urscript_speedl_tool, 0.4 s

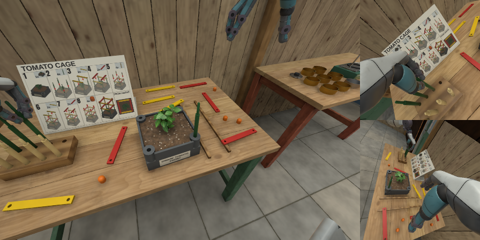R 223 100 466, 1 100 0, -98 0 22, 119, tips 21 -14 152, 30 130 154, 6 130 154. L -517 300 341, 0 100 -3, 2 -3 -100, 4, tips 22 -44 153, 34 -68 155, 9 -69 155. Base. Head -32 43. Camera 494, 0 68 73, 100 0 0

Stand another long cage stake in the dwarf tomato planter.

speedl(in_tool([0.000, 0.000, 0.000, 0.00, 0.00, 0.00]), a=5) # right
rq_move(0) # right
set_thumb([0.000, 0.000, 0.000]) # right
set_index([0.000, 0.000, 0.000]) # right
set_middle([0.000, 0.000, 0.000]) # right
speedl(in_tool([0.000, 0.000, -0.004, 0.00, 0.00, 0.00]), a=5) # left
rq_move(255) # left
set_thumb([0.000, 0.000, 0.000]) # left
set_index([-0.002, 0.003, -0.001]) # left
set_middle([0.000, 0.000, 0.000]) # left
set_base([0.000, 0.000, 0.000])
set_head([0.00, 0.00])
